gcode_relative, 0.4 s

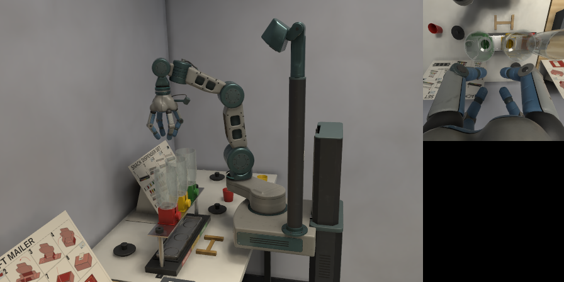R 460 24 435, 0 0 -100, 71 71 0, 46, tips 0 -32 157, 32 0 158, 0 32 158, -32 0 158. Base. Camera -183 1470 851, 29 -92 -28, -96 -29 -4

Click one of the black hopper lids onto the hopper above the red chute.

G91 G1 X74.5 Y49.7 Z-62.7 A0.1 B0.1 C-2.5 S46.3
